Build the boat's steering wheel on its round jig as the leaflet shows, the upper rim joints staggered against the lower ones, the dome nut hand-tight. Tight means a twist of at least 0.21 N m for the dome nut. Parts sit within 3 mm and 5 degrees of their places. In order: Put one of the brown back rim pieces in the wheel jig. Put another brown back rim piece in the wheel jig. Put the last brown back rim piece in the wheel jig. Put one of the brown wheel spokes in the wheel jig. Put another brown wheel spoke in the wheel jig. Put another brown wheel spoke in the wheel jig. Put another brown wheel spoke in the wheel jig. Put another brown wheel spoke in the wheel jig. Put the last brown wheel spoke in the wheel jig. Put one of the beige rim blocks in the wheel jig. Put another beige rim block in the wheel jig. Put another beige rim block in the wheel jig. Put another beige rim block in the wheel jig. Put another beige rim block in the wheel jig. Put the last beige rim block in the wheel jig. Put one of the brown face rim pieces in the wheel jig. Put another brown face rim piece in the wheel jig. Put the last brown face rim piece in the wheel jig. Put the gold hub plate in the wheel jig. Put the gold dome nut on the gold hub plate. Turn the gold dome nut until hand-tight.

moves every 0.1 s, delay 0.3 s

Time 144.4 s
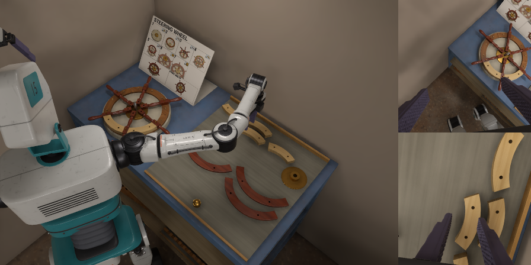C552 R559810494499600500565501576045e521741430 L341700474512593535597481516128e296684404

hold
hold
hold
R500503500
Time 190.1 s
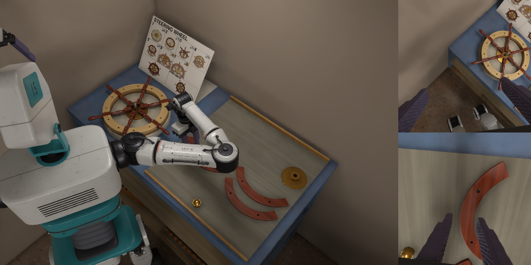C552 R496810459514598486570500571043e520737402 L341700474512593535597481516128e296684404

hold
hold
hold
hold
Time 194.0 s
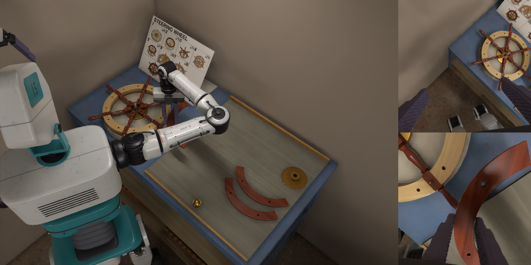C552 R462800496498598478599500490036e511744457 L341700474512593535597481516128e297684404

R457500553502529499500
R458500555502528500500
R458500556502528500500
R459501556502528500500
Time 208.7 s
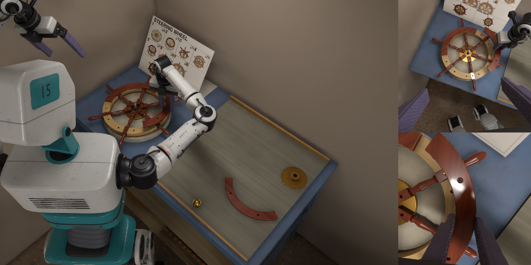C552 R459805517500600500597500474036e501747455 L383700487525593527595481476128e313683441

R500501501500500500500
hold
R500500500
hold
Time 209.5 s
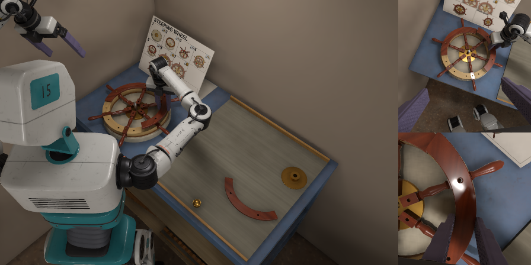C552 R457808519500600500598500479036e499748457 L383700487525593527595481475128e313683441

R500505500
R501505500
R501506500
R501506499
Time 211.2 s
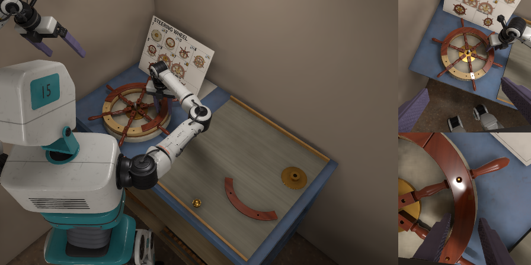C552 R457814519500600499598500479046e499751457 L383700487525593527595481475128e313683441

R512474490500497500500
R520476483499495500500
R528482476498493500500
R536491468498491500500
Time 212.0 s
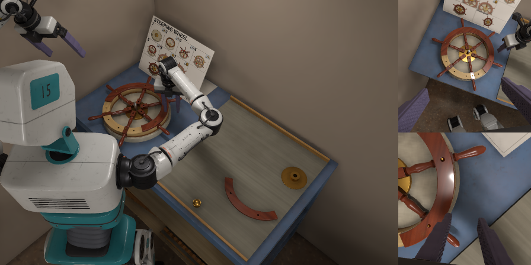C552 R472800505500600498600500493046e515746442 L383700487525593527595481475128e313683441

R542500452496488500500
R541500450496487500500
R540500449497487499500
R538500449497488499500
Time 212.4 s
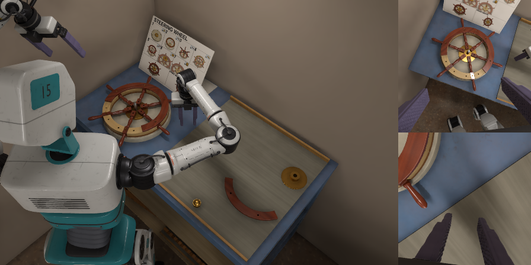C552 R491801485501600495599500511046e527745421 L383700487525593527595481475128e313683441

R537500448496488499500
R536500447496488499500
R534500447497488499500e497496443
R533500446497487499500
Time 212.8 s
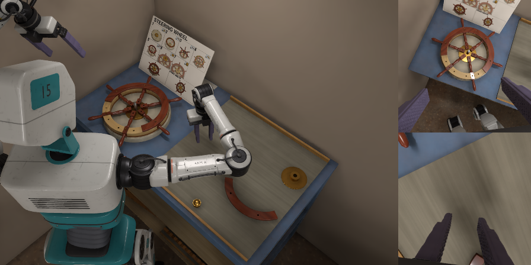C552 R508801463503600491595500530046e532741395 L383700487525593527595481475128e313683441

R532501445497487499500
R531503444497487498500
R530506445497486498500
R528512447497486498500e474496452
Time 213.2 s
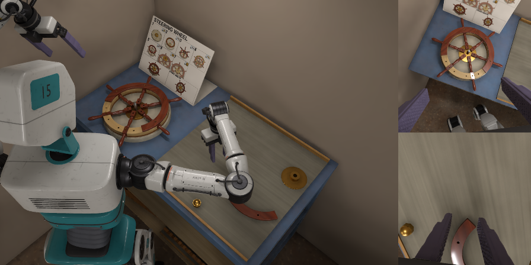C552 R523801439507599488588500548046e528739369 L383700487525593527595481475128e313683441

R524518450497487499500e473500457
R519521458498490499500
R515520467498492498500
R510515478498494499500
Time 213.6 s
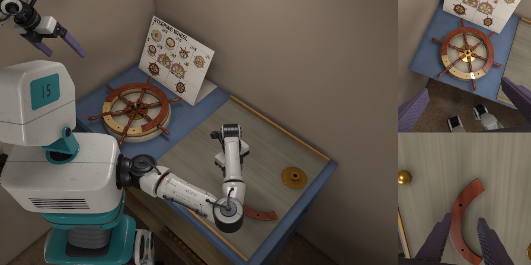C552 R536805415512598487576500565046e516737348 L383700487525593527595481475128e313683441

R506509487499496499500
R503504494
R500501499
hold
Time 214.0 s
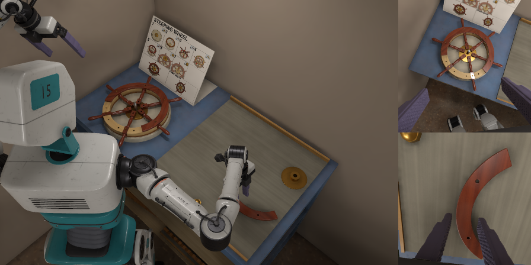C552 R542813402514598486569500573046e510736341 L383700487525593527595481475128e313683441

hold
hold
R500500500
R500502500
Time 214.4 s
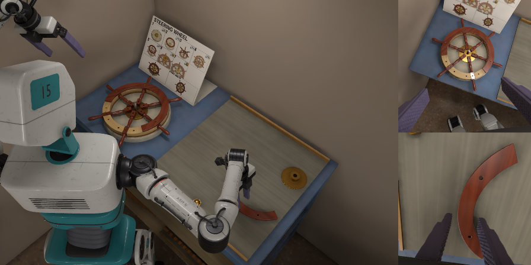C552 R542813402515598486568500573046e510736340 L383700487525593527595481475128e313683441

R501505501500499500500
R501510501
R500517500e502506501
R500521500
R500522501
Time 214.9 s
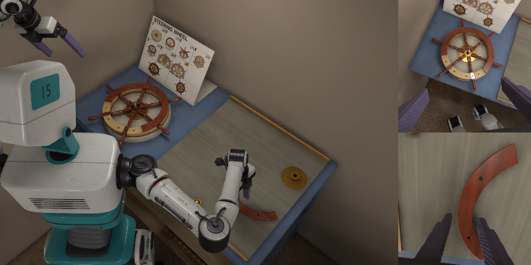C552 R542816402516598486567500574046e510736341 L383700487525593527595481475128e313683441

R500518500
R500512500
R500507500
hold
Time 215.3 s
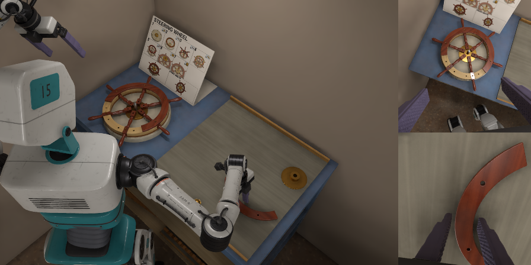C552 R542824402515598486567500574046e512738342 L383700487525593527595481475128e313683441

hold
R500499500500500500460
R500500500500500500460
R500500500500500500460
R500500500500500500464
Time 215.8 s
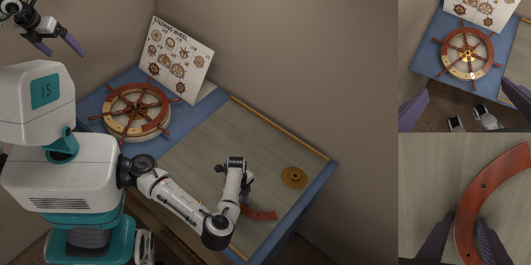C552 R542826402516598486567500574046e512738343 L383700487525593527595481475128e313683441

hold
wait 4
R500495500
R499487500e497501497
R498476504e497500496
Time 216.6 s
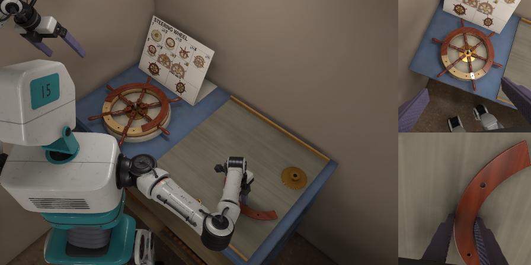C552 R542826402516598486567500574036e512738343 L383700487525593527595481475128e313683441

R497467510e501497501
R493461519e508496509
R488460529e516497520
R483466540e524499532
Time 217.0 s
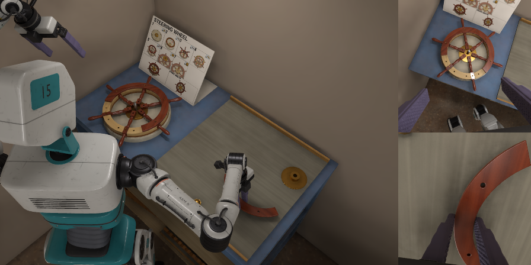C552 R542816404516598486567499574036e511737342 L383700487525593527595481476128e313683441

R477476548e529503544
R471487553e530506553
R468495555
R464499555
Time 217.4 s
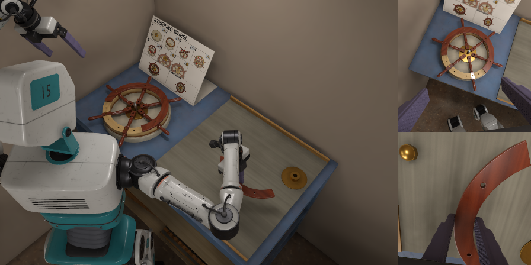C552 R534802420516598486567500574036e521737355 L383700487525593527595481475128e313683441

R461500553
R459500551501501501500
R457500548
R454500546
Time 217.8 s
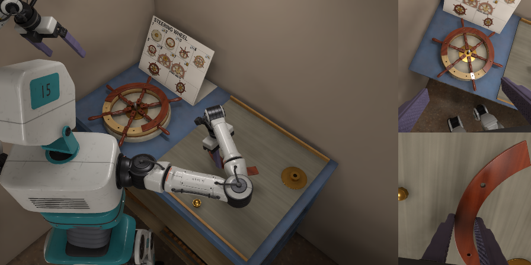C552 R519800444516598485568500574036e531739383 L383700487525593527595481475128e313683441

R451500544
R450500542
R448500539
R446500536e474495558
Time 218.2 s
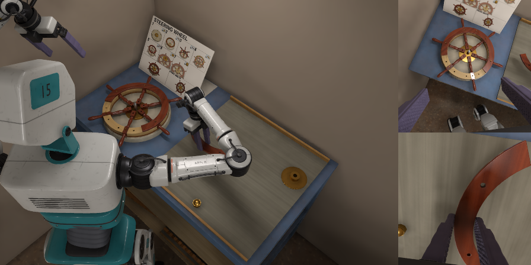C552 R499800465515598485568500573036e529744412 L383700487525593527595481475128e313683441

R444500534e469481554 Le502502500
R443499532501500500500e464479550
R442499529e461482545
R441500526e456486542
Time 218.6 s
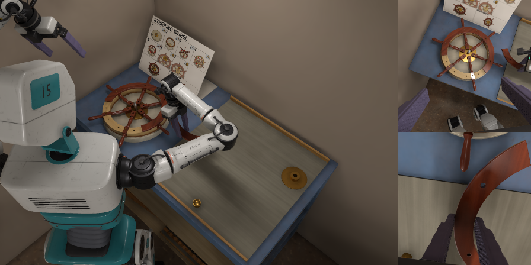C552 R475801481515598485568500573036e518742438 L383700487525593527595481476128e313684441

R439500524
R438500521
R437500518
R437500514
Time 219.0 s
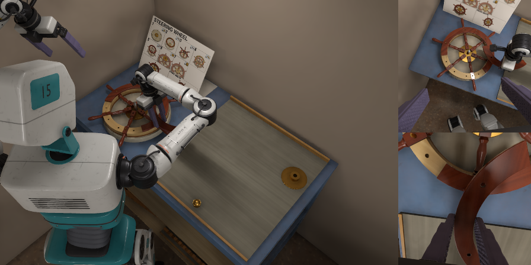C552 R449800493516598485569500573036e498736457 L383700487525593527595481476128e313683441

R437500511501501500500
R439503508
R444507505
R455512503
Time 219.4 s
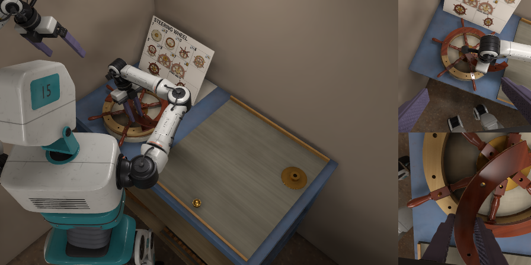C552 R421800499516598485569500572036e474736469 L383700487525593527595481476128e313683441

R466516501
R479515500
R489510500
R495505501500500501500
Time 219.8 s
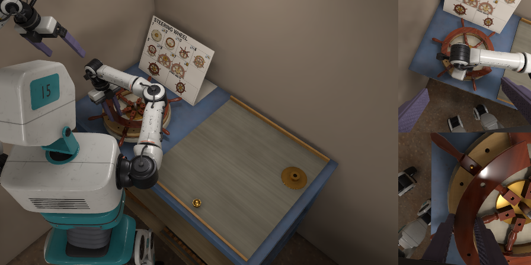C552 R401805500516598485569500572036e455739471 L383700487525593527595481476128e313683441

hold
R500500500
hold
hold
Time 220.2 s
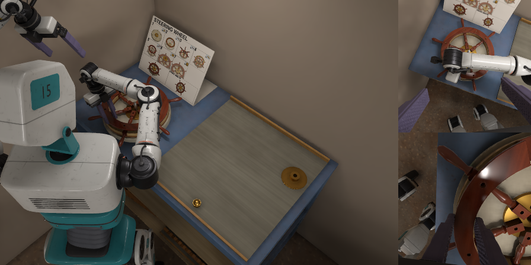C552 R398808500515598485569500572036e452740472 L383700487525593527595481475128e313683441

R500502500
R500504499
R500506499
R500506500
R500505500
R499505499
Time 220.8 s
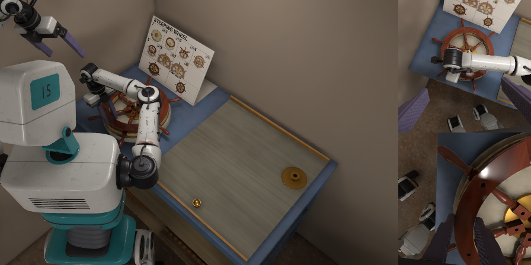C552 R398809500515598485569500572036e452741472 L383700487525593527595481475128e313683441

R499506499
R499506499
hold
hold
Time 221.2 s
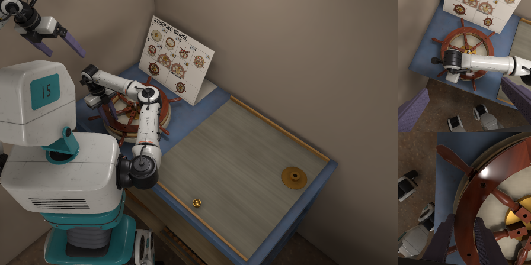C552 R398811500515598486569500573036e452742472 L383700487525593527595481475128e313683441

hold
R499501500500501500514
R499501500500501500508
hold
hold
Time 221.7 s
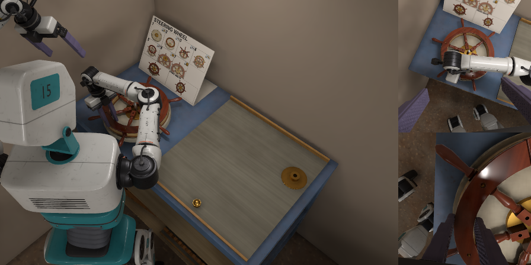C552 R398813500516598486569500573036e452743472 L383700487525593527595481475128e313683441

hold
hold
R501498500
R501493500
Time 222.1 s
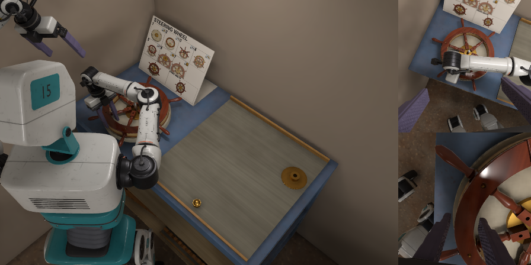C552 R397813500516598486569500572043e452743472 L383700487525593527595481475128e313683441

R504486499500501501508
R510477497501503501500
R519474495501507501500
R529479492501511501500
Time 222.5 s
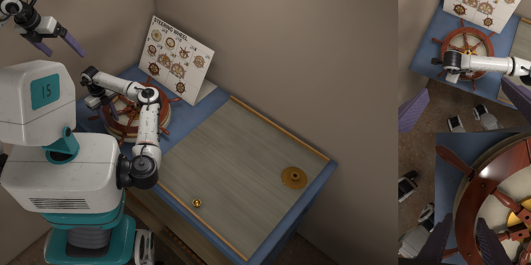C552 R398811500515598485569500572044e453741472 L383700487525593527595481475128e313683441

R538486490501514501500
R548494488502516502500
R556499486502519502500
R560501485502520502500e564499473
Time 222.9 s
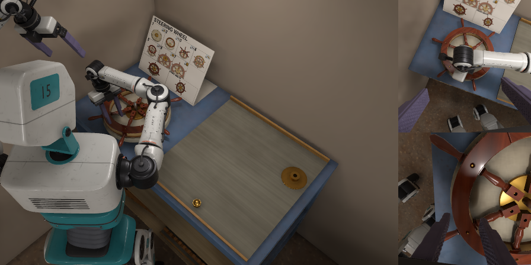C552 R408801497511598486578500563052e469737470 L383700487525593527595481475128e313683441

R560501486502520501500
R560500487502520501500
R561500487503519500500
R562501486503519500500
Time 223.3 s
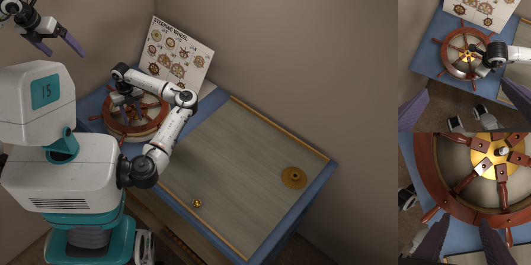C552 R432801491504599488592500538052e497737458 L383700487525593527595481475128e313684441

R562501487502519500500
R561500487502518500500
R561500487503518499500
R561500486503518499500
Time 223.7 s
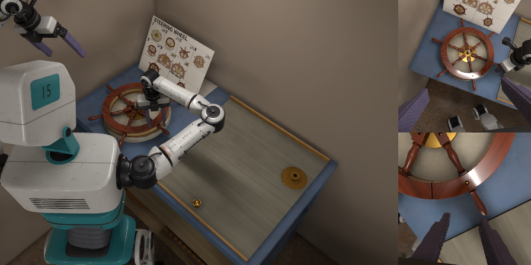C552 R459801485500600493600501510052e518739438 L383700487525593527595481475128e313684441

R562500486503517499500
R561500485502517499500
R561500485502517498500
R561501484503517498500
